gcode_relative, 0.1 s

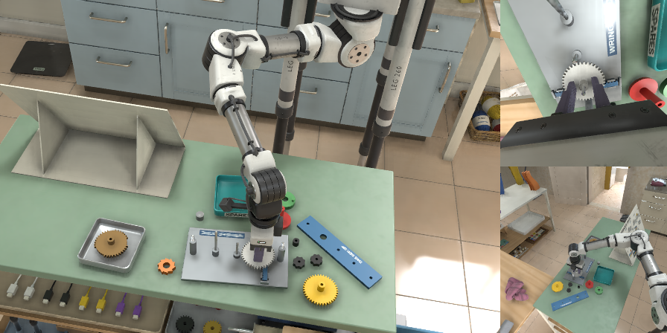R 767 -114 900, 0 -1 -100, -99 -17 0, 30. Base. Camera 1568 -23 2008, -69 -11 -72, -22 97 6

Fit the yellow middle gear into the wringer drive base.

G91 G1 X0.1 Y1.4 Z11.0 A0.0 B0.0 C0.0 S33.9
